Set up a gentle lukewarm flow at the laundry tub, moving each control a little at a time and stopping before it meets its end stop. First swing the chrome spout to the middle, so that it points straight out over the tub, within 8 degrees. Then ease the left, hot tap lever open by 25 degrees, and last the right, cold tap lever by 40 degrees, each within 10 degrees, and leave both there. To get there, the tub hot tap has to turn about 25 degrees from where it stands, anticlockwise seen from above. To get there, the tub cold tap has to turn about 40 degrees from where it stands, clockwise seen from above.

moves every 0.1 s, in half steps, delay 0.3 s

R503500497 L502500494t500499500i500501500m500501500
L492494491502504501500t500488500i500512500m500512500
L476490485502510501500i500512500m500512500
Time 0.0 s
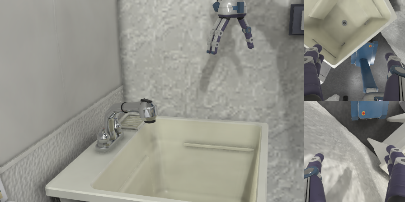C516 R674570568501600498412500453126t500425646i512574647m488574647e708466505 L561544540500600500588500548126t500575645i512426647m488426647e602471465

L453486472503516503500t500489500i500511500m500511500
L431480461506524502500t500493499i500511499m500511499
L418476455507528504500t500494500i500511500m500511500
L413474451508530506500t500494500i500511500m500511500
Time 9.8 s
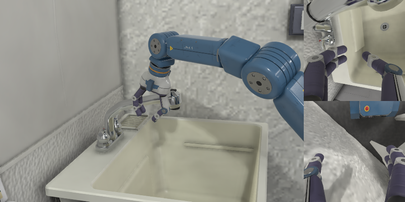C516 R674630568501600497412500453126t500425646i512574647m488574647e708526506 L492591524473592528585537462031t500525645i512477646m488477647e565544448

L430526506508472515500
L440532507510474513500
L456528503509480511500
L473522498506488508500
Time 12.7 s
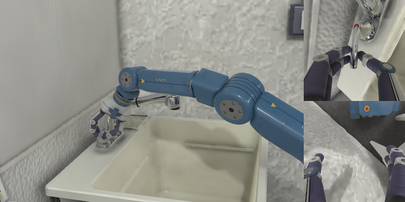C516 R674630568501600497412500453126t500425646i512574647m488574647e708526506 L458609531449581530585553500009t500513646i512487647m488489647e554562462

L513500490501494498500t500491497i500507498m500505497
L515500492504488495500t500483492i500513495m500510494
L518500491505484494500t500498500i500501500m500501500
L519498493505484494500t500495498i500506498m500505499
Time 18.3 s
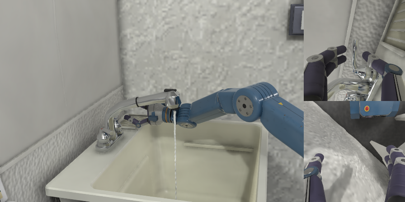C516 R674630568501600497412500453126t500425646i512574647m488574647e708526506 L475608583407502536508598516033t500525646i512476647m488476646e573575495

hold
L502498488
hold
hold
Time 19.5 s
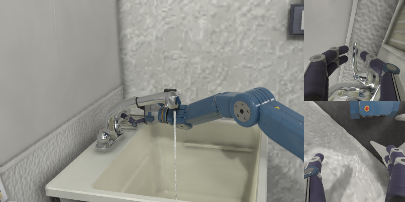C516 R674630568501600497412500453126t500425646i512574647m488574647e708526506 L472607584408499538505599516023t500520645i512481647m488480646e572578496

L492498488501502506500t500501500i500505500
L500498484i500506500m500505500
Li500506500m500505500
Li500506500m500505500
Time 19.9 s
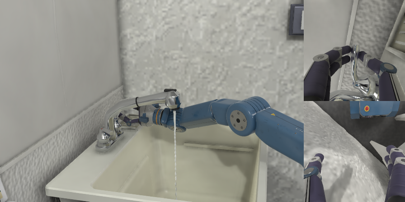C516 R674630568501600497412500453126t500425646i512574647m488574647e708526506 L468608586409495540502599517013t500516646i512486647m488485646e569585497

Li500506500m500505500
Lm500505500
Li500501499m500505500
Lt500494498i500505497m500503498
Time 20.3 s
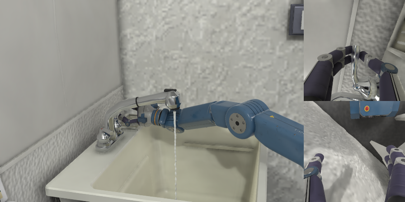C516 R674630568501600497412500453126t500425646i512574647m488574647e708526506 L467607586409494541501599517009t500518646i512493647m488491647e569587497

Lt500487495i500511495m500507496
L513498482501498498500t500481491i500516492m500511493
L518498481500496497500t500483491i500517491m500511494
L521496481498494496500t500486494i500514493m500510496
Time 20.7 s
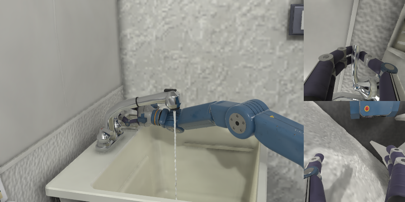C516 R674630568501600497412500453126t500425646i512574647m488574647e708526506 L467607586409494541501599517001t500513644i512494647m488496645e569587497

L521494481498494496500t500488495
L521494484498496496500m500508496
L521494484499496494500t500505503i500496502m500496502
L521496484498496496500t500498500i500502500m500501500
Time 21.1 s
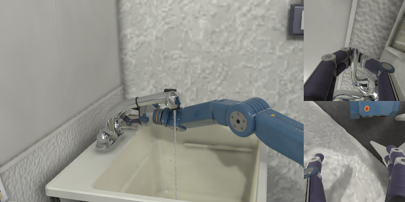C516 R674630568501600497412500453126t500425646i512574647m488574647e708526506 L468608586408497538504599516000t500507642i512501644m488500643e570586497

L520496483498496496500t500490495i500508496m500507497
L518496481498498496500t500485492i500512493m500512494
L518496481498500496500
L518496481t500486493i500512494m500512494
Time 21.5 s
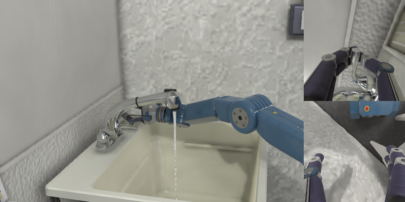C516 R674630568501600497412500453126t500425646i512574647m488574647e708526506 L470608586407500536506599515000t500508643i512500645m488498645e571584498

L518496481497500497500
L517496483497500497500
L517498483498500496500
L517498483m500512494
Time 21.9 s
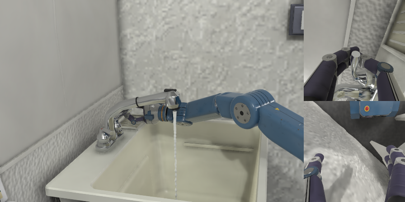C516 R674630568501600497412500453126t500425646i512574647m488574647e708526506 L472608585407504536509599514000t500506642i512502644m488500644e572579497

L516498484500500497500
L512498486498500499500
Lt500486493
hold
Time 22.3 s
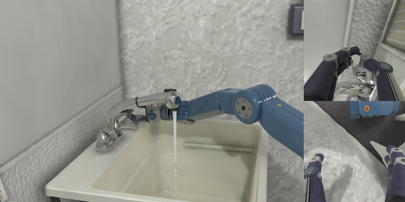C516 R674630568501600497412500453126t500425646i512574647m488574647e708526506 L474608584407506537511599513000t500506642i512502645m488500645e573576496

hold
Li500513494
Li500513493
hold
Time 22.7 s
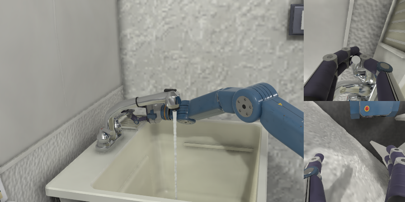C516 R674630568501600497412500453126t500425646i512574647m488574647e708526506 L474607584407506537512599512000t500505643i512502645m488500645e573575496

hold
Lt500493497i500506497m500506497
L507498488t500501500i500499500m500499500
L509498486t500502500i500498500m500498500
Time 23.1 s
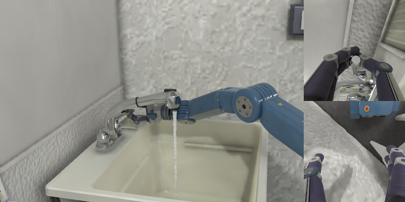C516 R674630568501600497412500453126t500425646i512574647m488574647e708526506 L474607584407507537512599512000t500505643i512502645m488500645e573575496

L509498486t500507500i500490500m500491500
L509498486t500520501i500480500m500478500
Lt500532502i500467501m500467500
L516496484t500526502i500469502m500468501
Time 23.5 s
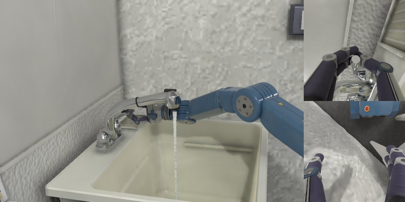C516 R674630568501600497412500453126t500425646i512574647m488574647e708526506 L475607584407507537512599512000t500507643i512500646m488498645e573575496

L528496482t500515501i500478501m500480501
L548492480501500498500m500492500
L567488483500498497500m500498500
L581476487499498494500
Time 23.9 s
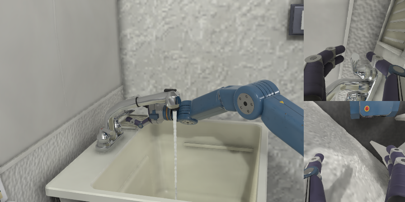C516 R674630568501600497412500453126t500425646i512574647m488574647e708526506 L477607583407506537512599512052t500536645i512469647m488466646e574573495

L592462493499498494500
L579440499
L561416504
L540404508499500502500
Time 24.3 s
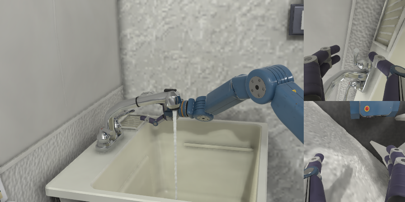C516 R674630568501600497412500453126t500425646i512574647m488574647e708526506 L492604581407509537514598512060t500539646i512462647m488462646e582562493

L524402509500502503500
L512420507502502504500
L506442505
L504466501500500503500
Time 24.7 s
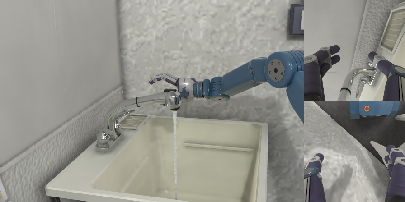C516 R674630568501600497412500453126t500425646i512574647m488574647e708526506 L503586583407509536514598512060t500539646i512462647m488462646e593552491

L503486497
hold
hold
hold
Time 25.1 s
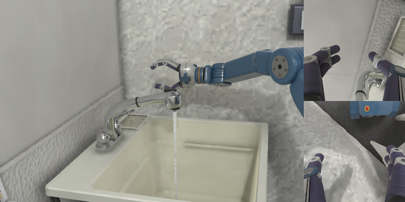C516 R674630568501600497412500453126t500425646i512574647m488574647e708526506 L504575585407507537512599512060t500539646i512462647m488462646e595549489

hold
hold
L502500494
hold
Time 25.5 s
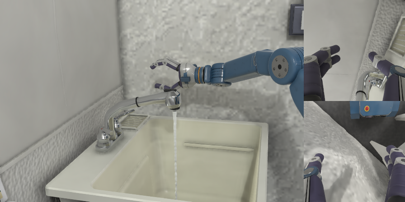C516 R674630568501600497412500453126t500425646i512574647m488574647e708526506 L504576585407507537512599512060t500539646i512462647m488462646e595549489

hold
hold
hold
hold
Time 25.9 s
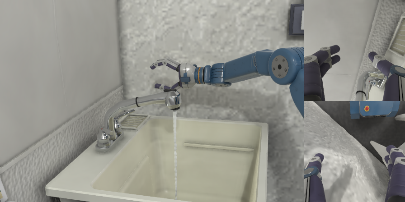C516 R674630568501600497412500453126t500425646i512574647m488574647e708526506 L504576585407507537512599512060t500539646i512462647m488462646e595549489

hold
hold
hold
hold
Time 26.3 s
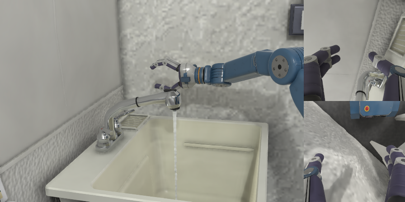C516 R674630568501600497412500453126t500425646i512574647m488574647e708526506 L504576585407507537512599512060t500539646i512462647m488462646e595549489

hold
hold
hold
hold
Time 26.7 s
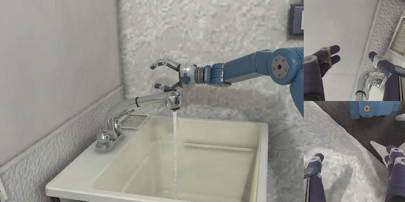C516 R674630568501600497412500453126t500425646i512574647m488574647e708526506 L504576585407507537512599512060t500539646i512462647m488462646e595549489

hold
hold
hold
hold
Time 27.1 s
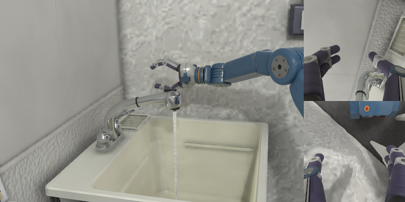C516 R674630568501600497412500453126t500425646i512574647m488574647e708526506 L504576585407507537512599512060t500539646i512462647m488462646e595549489

done
